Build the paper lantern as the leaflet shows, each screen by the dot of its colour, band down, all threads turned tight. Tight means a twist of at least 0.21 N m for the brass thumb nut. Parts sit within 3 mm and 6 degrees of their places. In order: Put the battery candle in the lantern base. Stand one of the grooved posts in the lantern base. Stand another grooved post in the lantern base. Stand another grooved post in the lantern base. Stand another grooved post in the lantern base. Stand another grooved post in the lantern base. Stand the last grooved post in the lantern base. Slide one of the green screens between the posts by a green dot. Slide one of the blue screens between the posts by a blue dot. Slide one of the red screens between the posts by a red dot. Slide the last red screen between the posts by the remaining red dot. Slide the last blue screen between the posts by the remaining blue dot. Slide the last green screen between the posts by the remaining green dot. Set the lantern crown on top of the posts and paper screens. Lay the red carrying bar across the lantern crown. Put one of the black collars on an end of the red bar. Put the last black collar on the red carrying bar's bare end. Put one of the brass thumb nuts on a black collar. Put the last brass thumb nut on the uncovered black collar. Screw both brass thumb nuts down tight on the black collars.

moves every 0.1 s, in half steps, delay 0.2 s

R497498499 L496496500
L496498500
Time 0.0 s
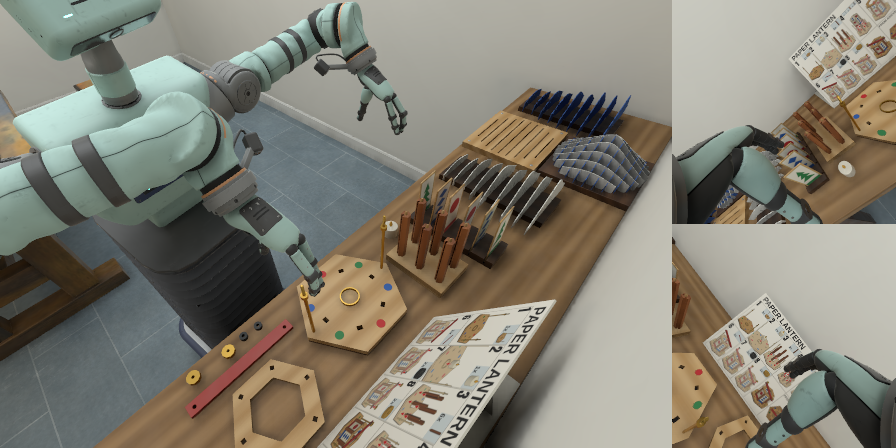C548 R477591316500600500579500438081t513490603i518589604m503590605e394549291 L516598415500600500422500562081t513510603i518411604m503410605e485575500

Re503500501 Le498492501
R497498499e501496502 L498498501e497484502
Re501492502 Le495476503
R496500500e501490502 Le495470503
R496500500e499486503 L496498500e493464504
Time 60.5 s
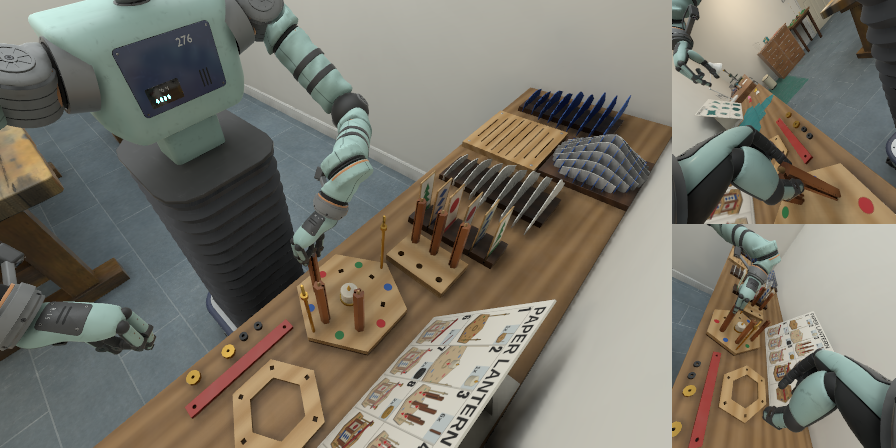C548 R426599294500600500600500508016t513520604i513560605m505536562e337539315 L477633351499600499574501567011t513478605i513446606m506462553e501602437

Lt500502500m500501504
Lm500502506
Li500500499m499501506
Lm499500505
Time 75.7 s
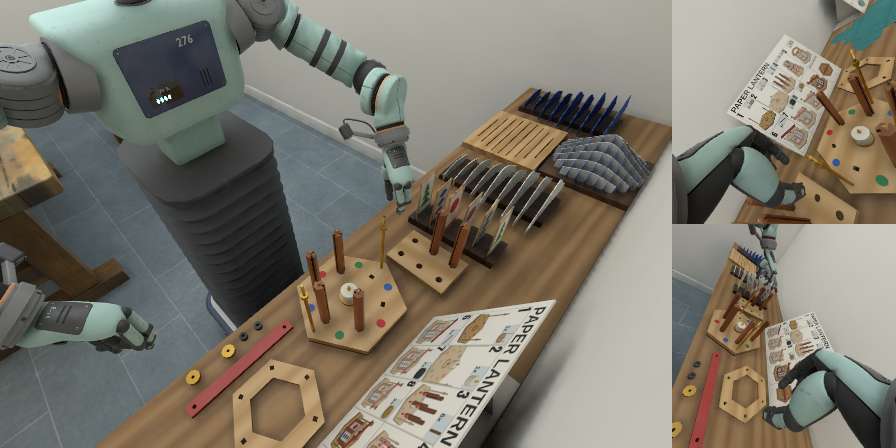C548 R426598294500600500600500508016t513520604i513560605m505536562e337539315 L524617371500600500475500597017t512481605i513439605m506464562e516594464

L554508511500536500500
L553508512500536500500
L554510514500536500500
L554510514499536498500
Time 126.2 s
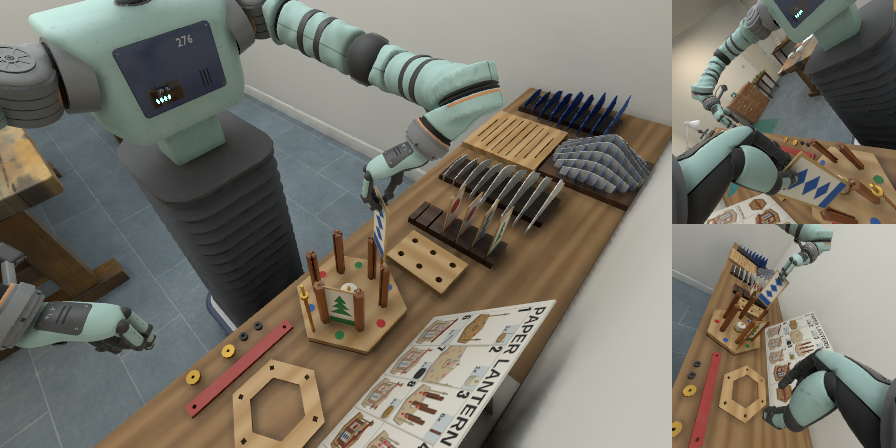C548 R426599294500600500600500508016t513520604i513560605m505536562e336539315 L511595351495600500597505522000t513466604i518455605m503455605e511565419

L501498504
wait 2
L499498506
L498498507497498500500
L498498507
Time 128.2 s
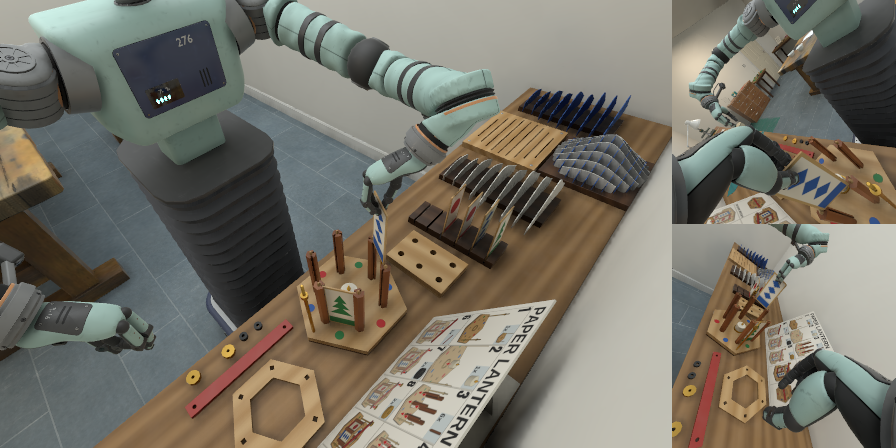C548 R426598294500600500600500508016t513520604i513560605m505536562e336539315 L511598351495600499597505523000t513466604i518455605m503455605e511568420

hold
L501516504
L501540504
L501562504
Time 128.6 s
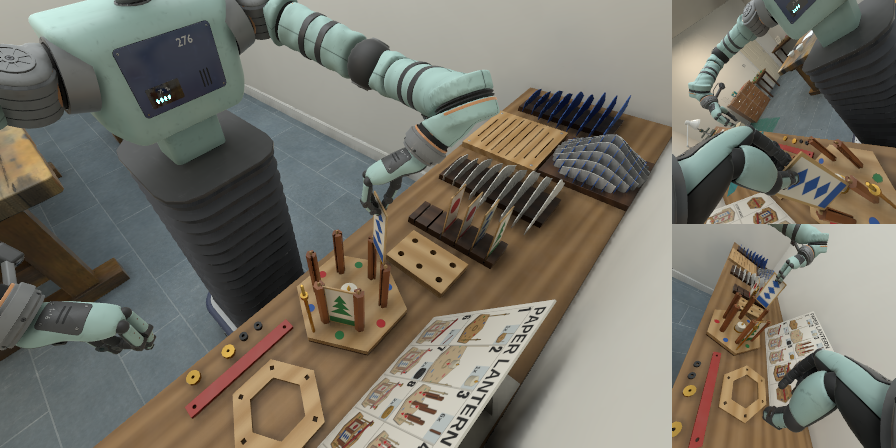C548 R426598294500600500600500508016t513520604i513560605m505536562e336539315 L511599351495600499597505523000t513466604i518455605m503455605e511569421

L500576503
L500586503
L501588504499500498500
L499580506
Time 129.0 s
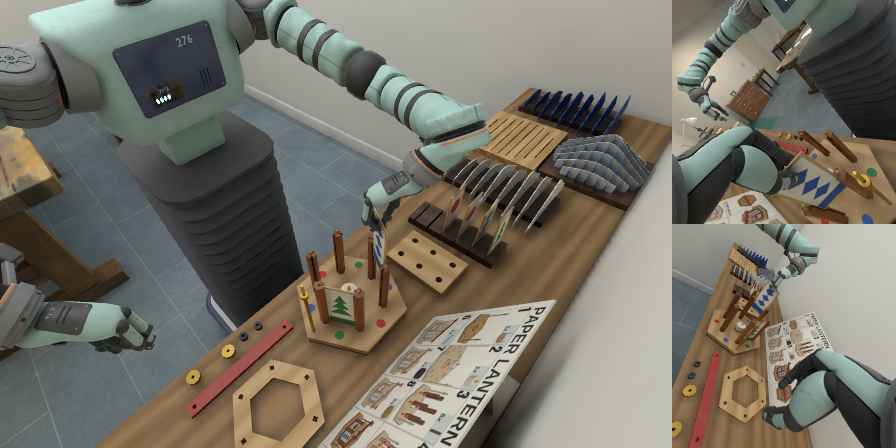C548 R426598294500600500600500508016t513520604i513560605m505536562e336539315 L511614351495600499597505523000t513466604i518455605m503455605e508576420

L498564504
L500542503
L500524503t500494498i499504498m500502499
L498510504t500498500i500502500m500501500
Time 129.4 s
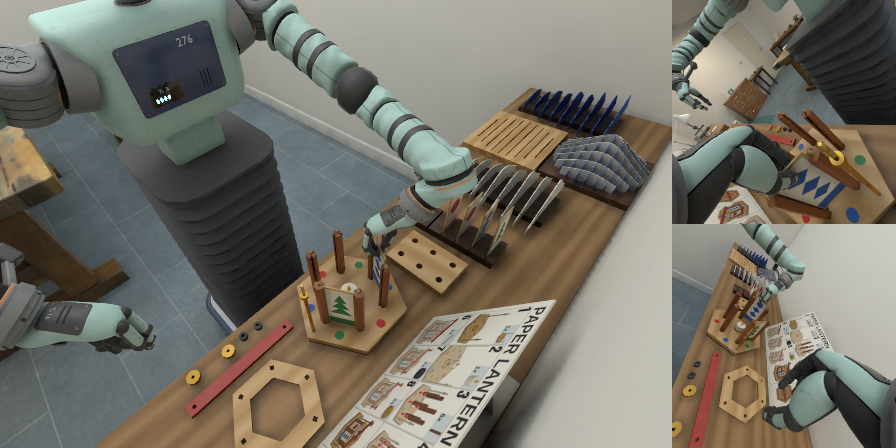C548 R426598294500600500600500508016t513520604i513560605m505536562e336539315 L511631351495600499597505522000t513466604i518455605m503455605e504581417

Lt500501500i500499500m500499500
Lt500501500i500499500m500498500
L501498504t500502500i500498500m500498500
Lt500502500i500497500m500497500
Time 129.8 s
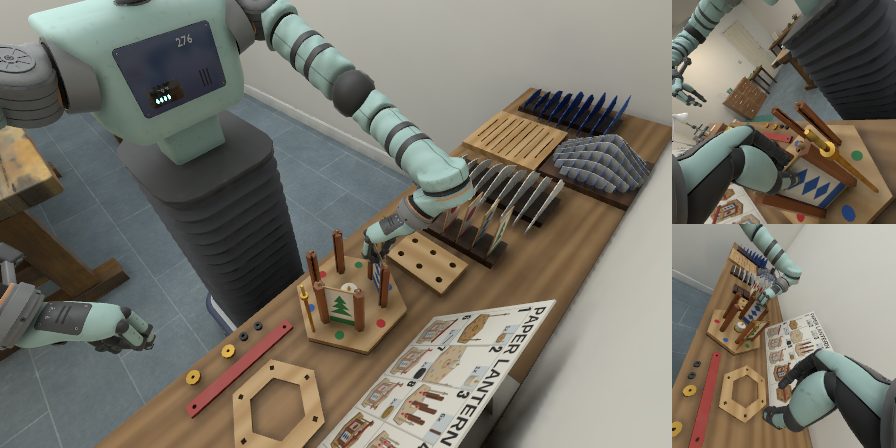C548 R426598294500600500600500508016t513520604i513560605m505536562e337539315 L511633351495600499597505523001t512468605i518454606m503454606e503581417

Lt500505500i500494500m500495500
Li500495500
Lm500497500
hold
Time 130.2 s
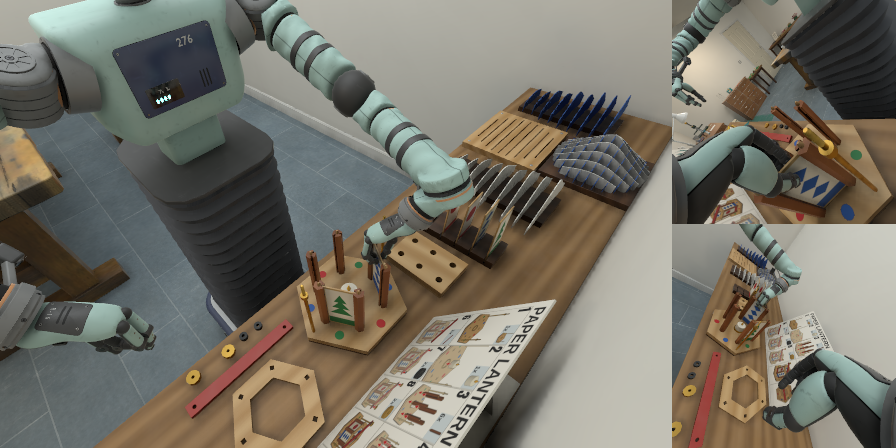C548 R426599294500600500600500508016t513520604i513560605m505536562e336539315 L512634351495600499597505523009t512471605i518450605m503450605e503581417

hold
hold
L498472504
L502452506500496500500
L511460514500484500500
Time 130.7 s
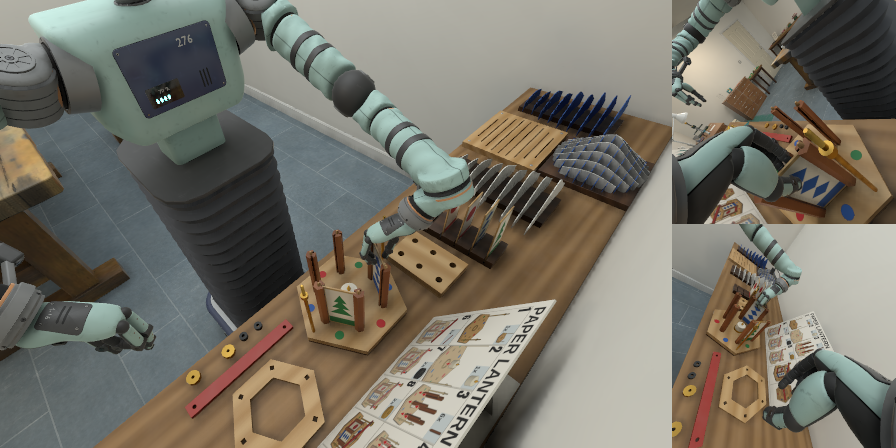C548 R426599294500600500600500508016t513520604i513560605m505536562e336539315 L512631351495600499597505523013t512473605i518448606m503448605e504581418

L520478525500474500500
L526490530501468502500
L529496531501464502500
L531498529502464499500
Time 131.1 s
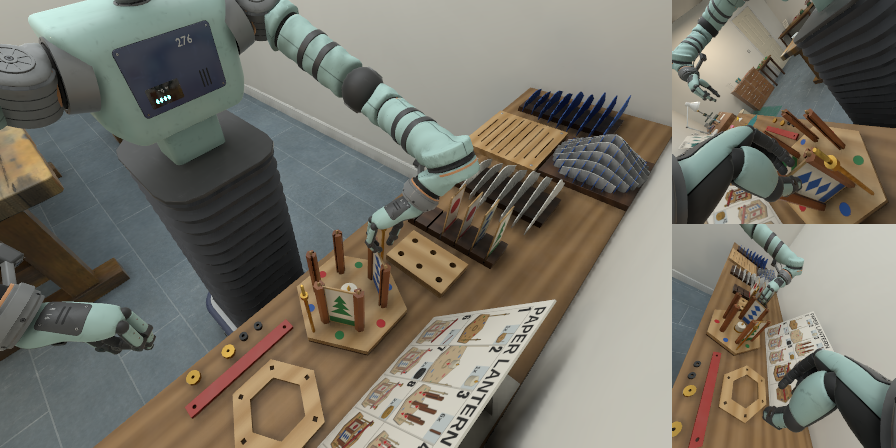C548 R426598294500600500600500508016t513520604i513560605m505536562e336539315 L515626355496600499592504539013t512473605i518448606m503448605e510584428

L531498529502464499500
L529498531501464502500
L528498529501464502500
L528498529500464500500
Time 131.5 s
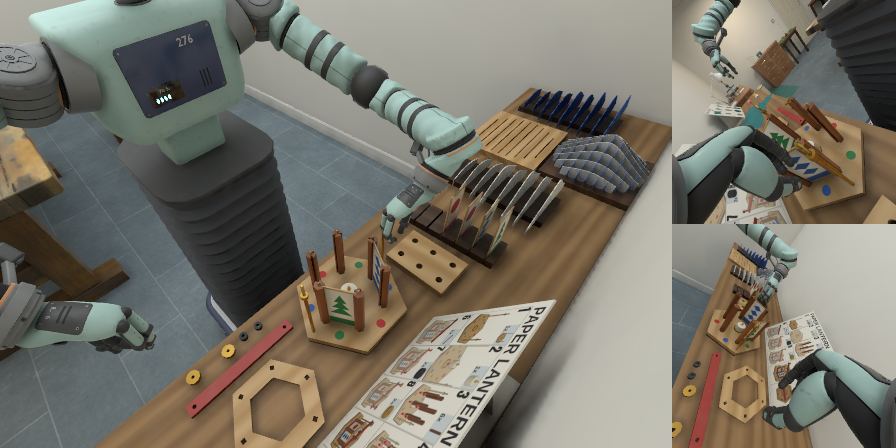C548 R426598294500600500600500508016t513520604i513560605m505536562e336539315 L521626360497600499580503560013t512473605i518448606m503448605e513587437

L529498531502464499500
L531498529502462499500
L531498529500464500500
L529498531500464500500
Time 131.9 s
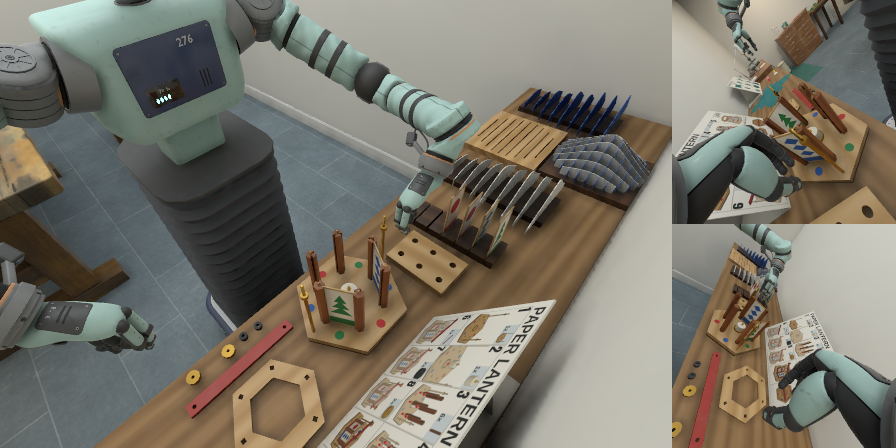C548 R426598294500600500600500508016t513520604i513560605m505536562e336539315 L529626367497600499557502582013t512473605i518448606m503448605e516591450

L528498529502464499500
L529498528502464499500
L529498528500464500500
L528498529500464500500
